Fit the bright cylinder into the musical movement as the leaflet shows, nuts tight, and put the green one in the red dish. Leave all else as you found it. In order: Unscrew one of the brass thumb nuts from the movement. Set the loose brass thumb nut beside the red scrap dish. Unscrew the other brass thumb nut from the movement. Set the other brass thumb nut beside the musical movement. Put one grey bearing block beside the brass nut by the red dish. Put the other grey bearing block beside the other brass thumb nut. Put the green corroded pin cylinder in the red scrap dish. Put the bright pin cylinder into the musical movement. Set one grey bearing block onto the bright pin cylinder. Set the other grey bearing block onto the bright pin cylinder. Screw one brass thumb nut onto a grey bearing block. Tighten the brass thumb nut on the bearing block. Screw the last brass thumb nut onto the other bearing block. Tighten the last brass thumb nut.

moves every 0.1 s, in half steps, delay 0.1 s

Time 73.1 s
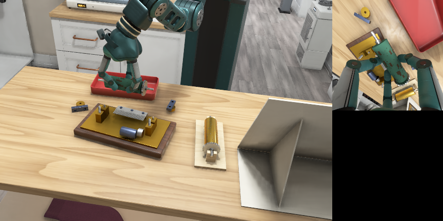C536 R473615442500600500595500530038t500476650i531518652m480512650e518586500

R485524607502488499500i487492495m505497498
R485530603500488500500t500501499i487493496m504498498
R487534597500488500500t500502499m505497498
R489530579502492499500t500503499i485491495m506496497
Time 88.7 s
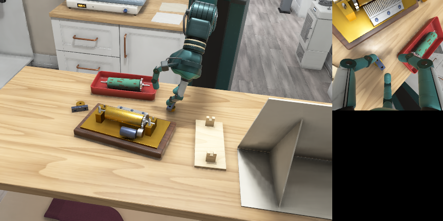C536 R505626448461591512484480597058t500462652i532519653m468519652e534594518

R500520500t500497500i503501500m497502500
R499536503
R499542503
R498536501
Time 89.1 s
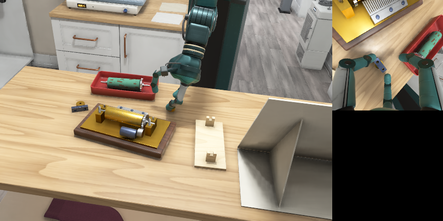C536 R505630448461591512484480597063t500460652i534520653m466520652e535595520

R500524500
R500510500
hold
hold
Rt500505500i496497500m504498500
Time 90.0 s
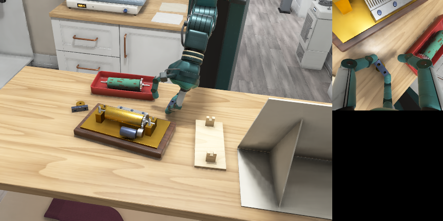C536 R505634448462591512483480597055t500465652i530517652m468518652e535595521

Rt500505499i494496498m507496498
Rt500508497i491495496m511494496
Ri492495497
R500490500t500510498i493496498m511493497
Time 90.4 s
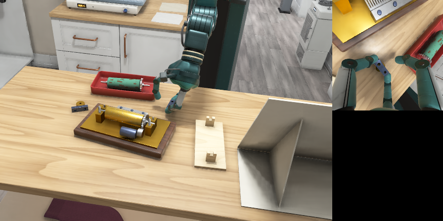C536 R505634448462591512483480597047t500466652i522513649m470517652e535595521

R499468498
R497452488
R490446476
R483444457t500507498i501501501m510494497
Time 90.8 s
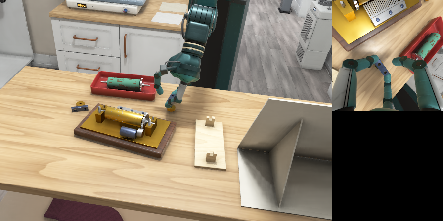C536 R504625446461592512483480597044t500467652i518511649m469518652e534594516

R475444439t500505499i504502502m508495498
R470450425t500504499i505503502m506496498
R466460416503502501500t500503499i506503502m505497499
R464478413t500503499i505503501m504498499
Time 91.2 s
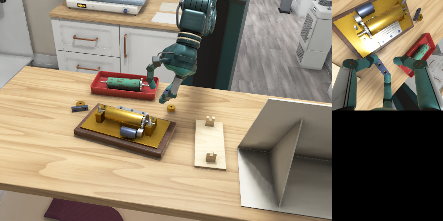C536 R498614431462591513484479596048t500466653i523513651m469518652e529588499

R465500415t500504499i502501501m505497499
R471514427497500499500t500507498i497498499m509495498
R479518443t500510497i494496498m511494497
R488516466m512493496
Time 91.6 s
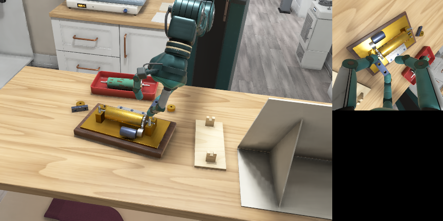C536 R491615416462591514485479597047t500466653i522513650m470517652e525580486

R496510487498500501500t500510497i495497498
Rt500509498i499499500m511494497
Rt500507498i502501501m509495498
Rt500506499i504502502m507496498
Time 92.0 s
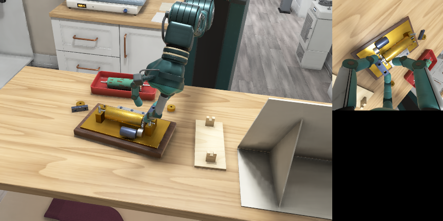C536 R490616414461591513485479597044t500466652i519511649m470518653e525579485

Rt500505499i505503502m506497499
Rt500504499i505503501m505497498
Rt500504499i504502501m504498499
R500504500t500503499i503502501
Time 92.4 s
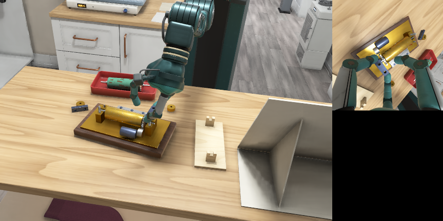C536 R490616414461591513485479597049t500466653i524514651m469518653e525579485

Rt500505499i499500500m506496499
Rt500508498i495497498m510494497
Ri494497498m511494497
Rt500507498i497498499m509495497
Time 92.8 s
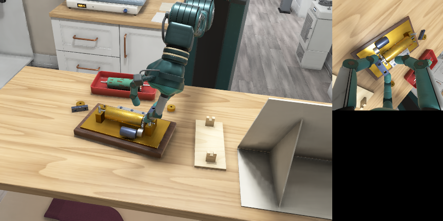C536 R490617414461591513485479597047t500466653i523513651m469518653e525579485

R500512500t500505499i501501501m507496498
R501522502502498499500t500504499i503502501m506497498
R501526502i504502501m505497499
R500524500t500503499i504502501m504498499
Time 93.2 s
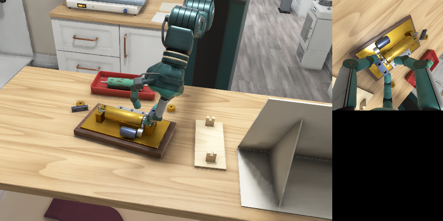C536 R490620414462591514484479596048t500466653i523513651m469518653e525580486

R500524500
R500524500
R500516500t500506498i498499499m507496498
Rt500508498i496497498m509495497
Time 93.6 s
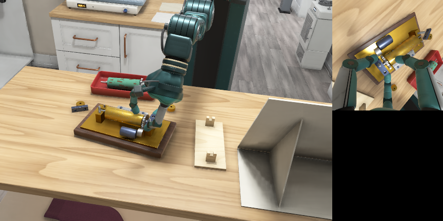C536 R490624414462591514484479596050t500466653i525515652m469518653e525580486

Rt500509498i493496498m512493497
Rm513493496
Rt500507498i497498499m509495497
Rt500502499i501500500m503498499
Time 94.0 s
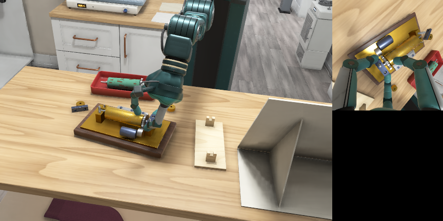C536 R490624414462591514484479596045t500466653i520512650m469518653e525580486

Rt500499500i503502500m499500500
R500504500t500499500i504502501m499501500
R500498500t500498500i504502501m498501500
R500476500t500498500i504502501m498501500
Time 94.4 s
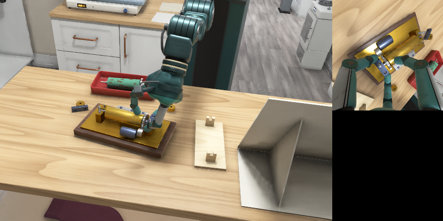C536 R490624414462591514484479596050t500464653i524514650m468519653e525580486

R494454501t500495500i507504501m495503500
R476446510497498495500t500495500i509505501m497502500
R454454520492496488500t500497500i508505501m499501500
R425470532488494479500
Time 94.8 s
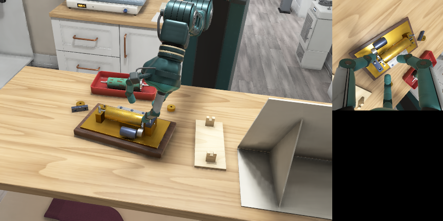C536 R486614416465593511482482597063t500459653i532518652m464521653e522580486

R403484543484492472500i503502501
R392500548482492471500
R392516548480492472500
R398536545482492473500
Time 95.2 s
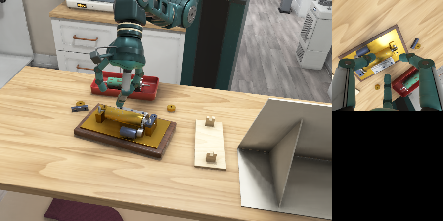C536 R465613426484599496474499597064t500459653i535520652m465520653e507580494

R403548543482492473500
R410560539481492476500
R417562536483492479500
R436554529486494485500
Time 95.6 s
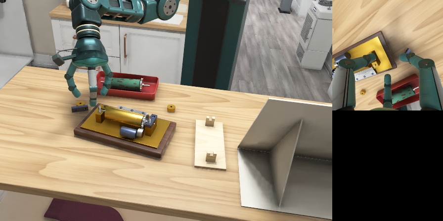C536 R447624434502599483469517594064t500459653i535520652m465520653e493575500

R454540520490496489500
R478524510
hold
hold
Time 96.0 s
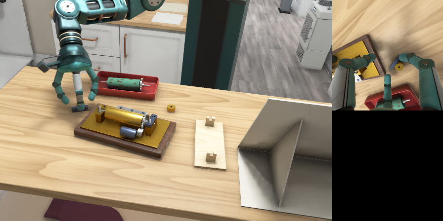C536 R441629437507597479469522592064t500459653i535520652m465520653e486571501

hold
R500520500497500499500
R500536500
R500540500497498499500
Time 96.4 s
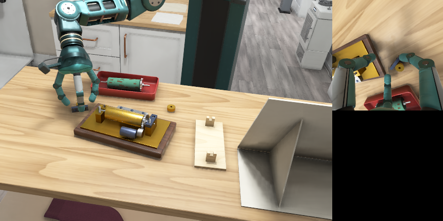C536 R441632437508597478469523592064t500459653i535520652m465520653e486571501

R500534500
R500522500
hold
R500512500
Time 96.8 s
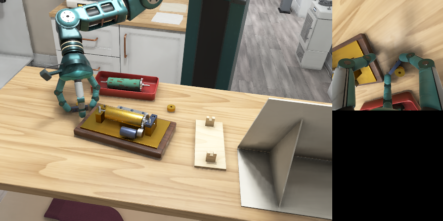C536 R441636437508597476468525591065t500459652i535520652m465520653e485569501

Rt500501500
R498512501502500499500
R497510504494502496500
R497508504487504495500
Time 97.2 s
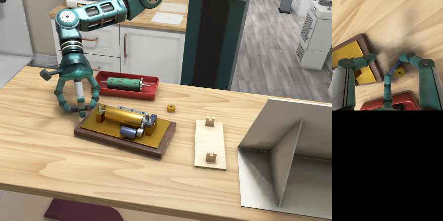C536 R441636437509596474469528591065t500458652i535520652m465520653e484569502

R496506502489504496500t500502500
R498504501495502498500
hold
hold
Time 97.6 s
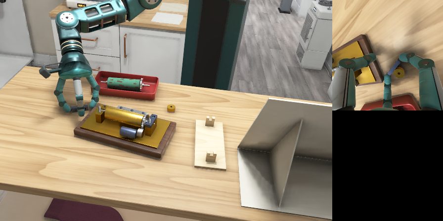C536 R441636437511594468471533590064t500460653i534520652m465520652e484570503

Rt500503500i498499500m503499500
Rt500505500i496498500m504497500
Rt500505500
Rt500505500i496498500m504497500
Rt500502499m503499499
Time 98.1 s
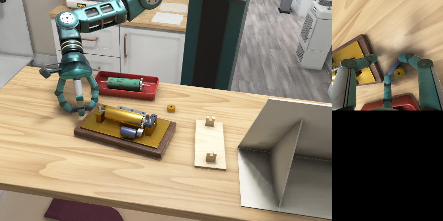C536 R441636437510594468471533590056t500465653i532518652m468518652e485571503

Rt500504498i494496498m507496498
R499502498t500507498i489494497m511494497
R499488498i489494496
R500472500m510494497
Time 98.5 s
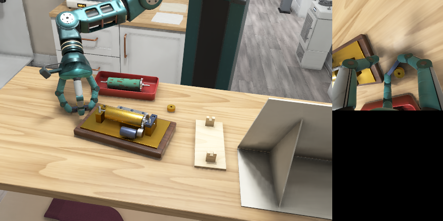C536 R441636437511594469471533590049t500471651i530517652m470517652e485571503

R499464503496504500500
R498466505487508502500t500494502i498499501m502499500
R498480510477516502500
R496492515465522501500
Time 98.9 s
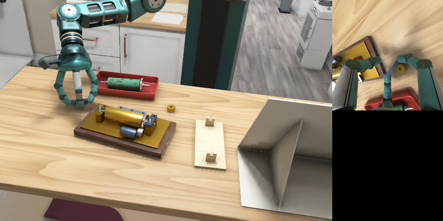C536 R441629438508592463474538589050t500471651i531518653m470517652e490577508

R494498519460524500500i496498500m503498500
R493498517457524499500i495497499m504498500
R494500516456524497500
R496502515455524495500m505497499
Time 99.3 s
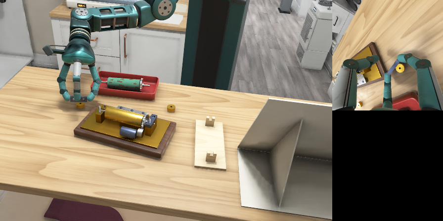C536 R439627440501580440487559579053t500467652i531518654m469518653e496583516

R494502516454522493500i495497498
R494502516456520492500i494497498m506497498
R495502513463516493500
R496502511471512494500m507496498
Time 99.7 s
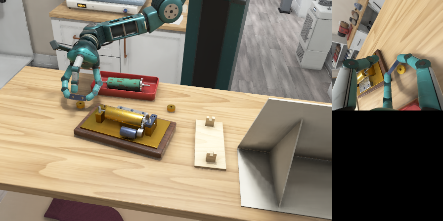C536 R438626443491554417502584554052t500467652i530517653m469518653e502588522

R498502505483506497500i494496498
Rm507496498
Ri493496498
Ri493496497m508495497
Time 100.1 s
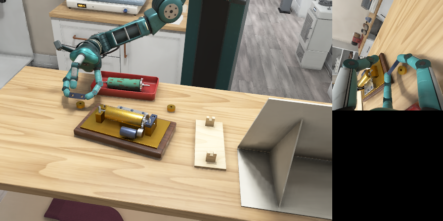C536 R438626444488546412506589545052t500467652i530517653m470518653e502588522

R499504498
R498514496i492496497
R497524495m508495497
R497528495
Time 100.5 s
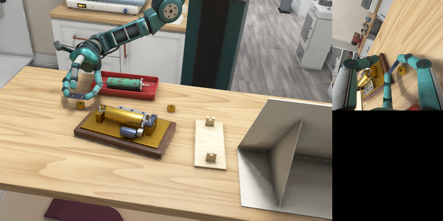C536 R438627444489546412506589545052t500467652i530517652m470517653e500586521

R499526498i491495497m509495497
R501518502
R500510504i490494497
R501506506i490494498
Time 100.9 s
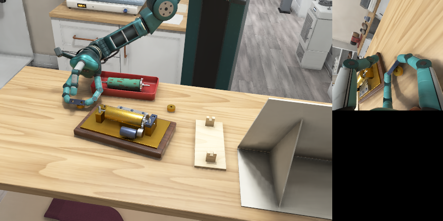C536 R438631443488546412506589545051t500467652i530517652m470517652e497585520

R501506506m510495498
Ri489494497
hold
Rm510494497
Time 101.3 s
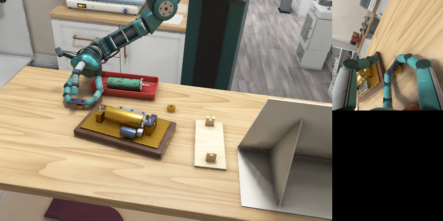C536 R438631444488546412506589545051t500467652i530517653m470517653e497585521

Ri489493497
Rm511494497
R500506500505500497500
R500510500510500497500i488493496m511493496
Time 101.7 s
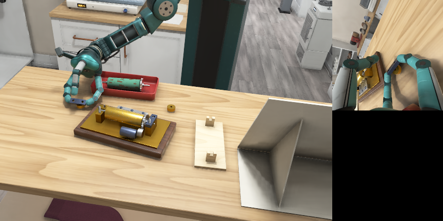C536 R438632445489546412506589546051t500467652i530517653m470517653e498585521

R500510500513500500500
R500508500513500500500i487493496
R498506501m512493496
R498506501504500498500
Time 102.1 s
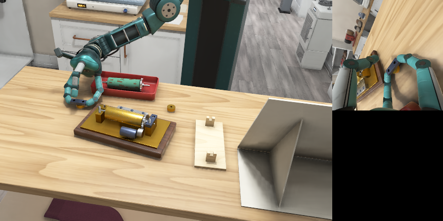C536 R438633445489553416507585553051t500467652i530517653m471517653e500587521

hold
R499504498i487493496
Rt500497500i490494496m510494496
Rt500492500i494497497m505497497
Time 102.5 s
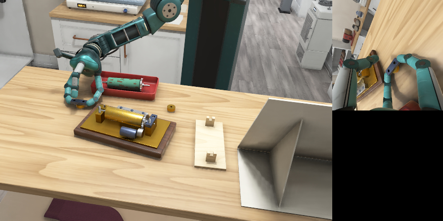C536 R438633445490555417507584554051t500467652i529517653m470517653e500587521

Ri495497497m504498497
Ri496498497
Ri497498498m503498498
Ri498499499m502499499
R498500501i499499499
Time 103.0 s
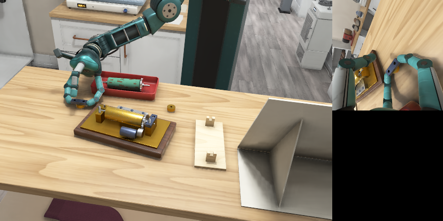C536 R438633445490555417507584554057t500460652i530517651m469518651e500587521

R498484501i499500500m501500500
R500468500499500503500i499500500m500500501
R498464496503494514500i500500501m499500501
R499470494507488528500i501500500m499501501
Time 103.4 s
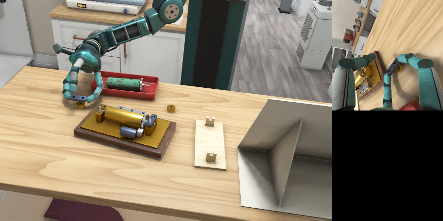C536 R438628445489555417503583555059t500460652i531518651m468518652e503588522

R496476491510480544500i501501500
R497484488513472558500i503502500m498501500
R496484487513468567500i503502501m498501500
R497484488513466567500m498501500
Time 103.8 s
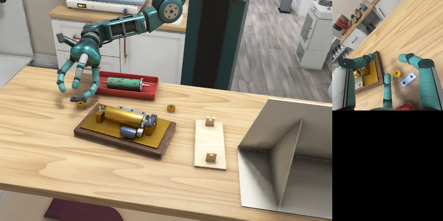C536 R437623443481557420462571559062t500459652i534519652m467519652e501587521

R496484491513462563500
R497486495513460558500
R496488497514460556500
R497488499513458554500
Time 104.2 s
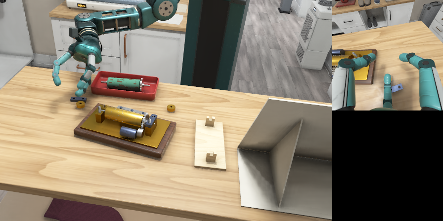C536 R436620441479555420421539548064t500459652i535520652m466520652e496584519

R496488500513456554500
R496488500514456551500
R495490498514458551500
R493490499514458551500
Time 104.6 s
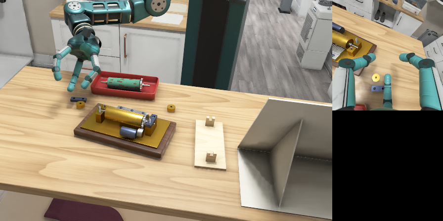C536 R435617441483556419402500521064t500459652i535520652m466520652e490579516

R493490499516456550500
R491488500515456548500
R490490498514456551500
R489492496515456553500
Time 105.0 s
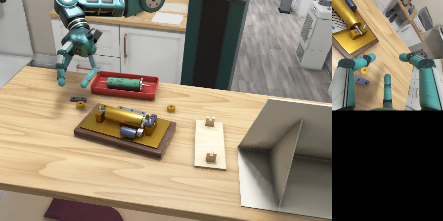C536 R434614441487559420408464488064t500459652i535520652m466520652e486575512

R490492494514456551500
R491492495513454549500
R496496495515452548500
R496498497516452546500
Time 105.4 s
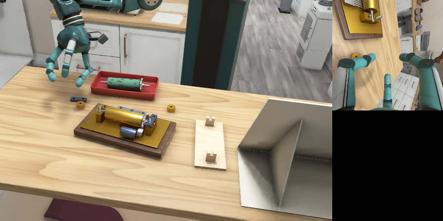C536 R432613441492563423436437456064t500459652i535520652m466520652e484572507

R500498500517452543500
R502498504518450542500
R504500505519448540500
R506502508519448535500
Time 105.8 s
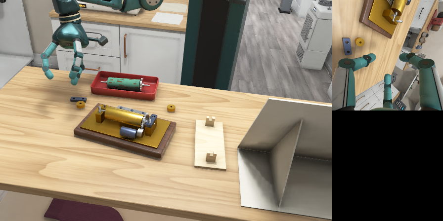C536 R433612441499571430478431431064t500459652i535520652m466520652e485571503

R509504509520446532500
R510506511519444531500
R511508508517444530500
R511510508514442529500
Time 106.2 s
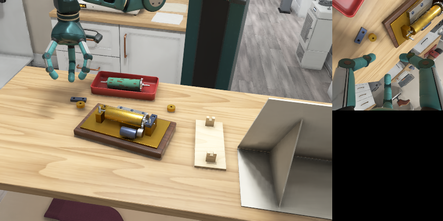C536 R435613444508581442523442422064t500459652i535520652m466520652e488572500

R511512508513440527500
R510514506512438525500
R508518503510438526500
R505518502508438525500
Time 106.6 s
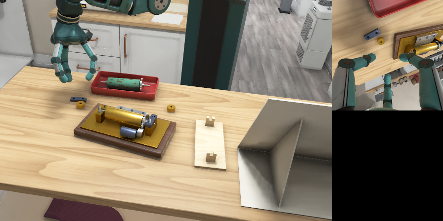C536 R437616445515588455565457438064t500459652i535520652m466520652e491574499

R505520502510436524500
R505522502512436525500
R504524500516436523500
R504524500518436523500
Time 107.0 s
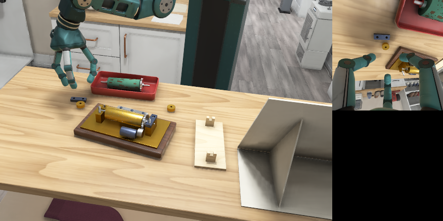C536 R438620446517594471593475473064t500459652i535520652m466520652e494576499

R505526502521438521500
R505526506524440522500
R506522508528442520500
R504520509529446519500
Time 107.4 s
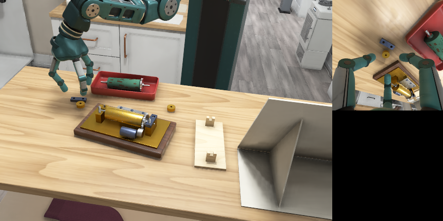C536 R439625448511599495599490514064t500459652i535520652m466520652e498577498

R501516506525456515500
R500512504517470512500
R499506503508484507500
R501504502
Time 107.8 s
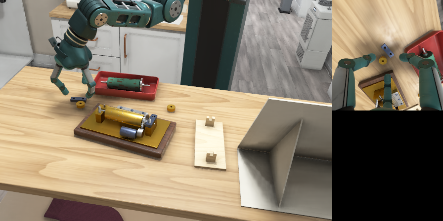C536 R439627449502599510593495535064t500459652i535520652m466520652e500578496

hold
hold
R500504496498520501500t500505500i495497500m504498500
R501506493495540503500t500511500i490494500m509495500
R500508491494554505500t500512500i490494500m510494500
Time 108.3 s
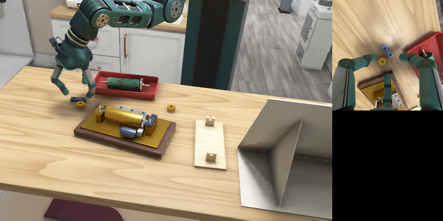C536 R439627449502600509596496527059t500462652i533519652m467519652e500577496

R502512490494562505500t500504499i494497499m505497499
R501512488492566506500t500516494i480488491m520488491
R501512488491564504500t500502500i498499500m502499500
R499510489495550503500t500510497i488493495m512493496
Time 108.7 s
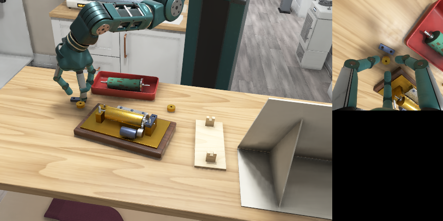C536 R439629447501600503599500483027t500476650i518510649m482510649e499574491

R499508494496536502500t500494503i508505504m493504504
R500506496498520501500t500496502m494503503
R502504499
hold
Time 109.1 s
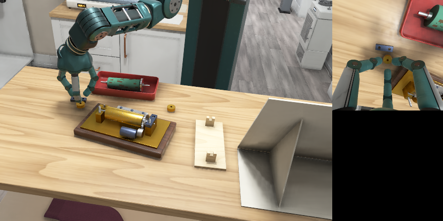C536 R439630445500600500592500461034t500474652i521512651m479512652e498572489

hold
R500518500
R500534500
R499538498
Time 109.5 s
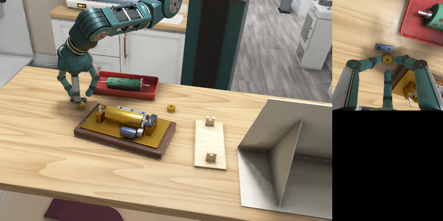C536 R439633446500600501592500462038t500473652i523514652m477514652e498571489

R499532498
R500520500
hold
R500504500
